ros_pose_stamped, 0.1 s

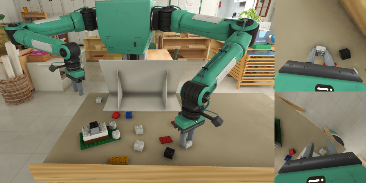R 451 -149 847, -1 0 -100, -49 -87 0, 46. L 584 398 761, 0 0 -100, 72 -69 0, 30. Base. Camera 1081 336 1211, -86 -23 -45, -25 97 -1
right_pose: {position: {x: 0.4514, y: -0.1492, z: 0.8474}, orientation: {x: 0.967, y: -0.253, z: -0.003, w: 0.000}}
right_gripper: {position: 0.0457}
left_pose: {position: {x: 0.5838, y: 0.3980, z: 0.7608}, orientation: {x: 0.921, y: 0.391, z: 0.001, w: 0.001}}
left_gripper: {position: 0.0304}
base: {forward: 0.0000, left: 0.0000, turn_left: 0.000}

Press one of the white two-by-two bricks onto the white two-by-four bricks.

left_pose: {position: {x: 0.5850, y: 0.3923, z: 0.7706}, orientation: {x: 0.926, y: 0.378, z: 0.000, w: 0.001}}
left_gripper: {position: 0.0174}
base: {forward: 0.0000, left: -0.0001, turn_left: 0.000}
